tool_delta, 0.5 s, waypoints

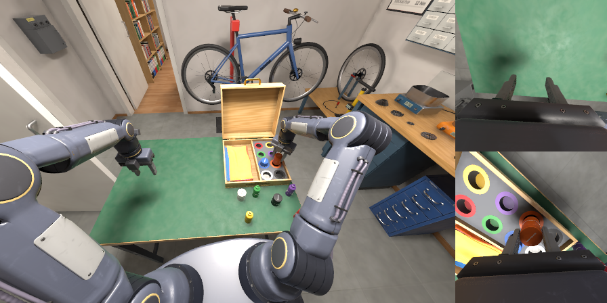R 278 639 533, 0 100 0, 75 0 -66, 41. L -337 524 355, -1 100 0, 100 1 6, 58. Base. Head -12 48. Camera 1597, 0 74 67, 100 0 0

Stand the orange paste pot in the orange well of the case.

R499500509500500500498 L500500500 B500500500
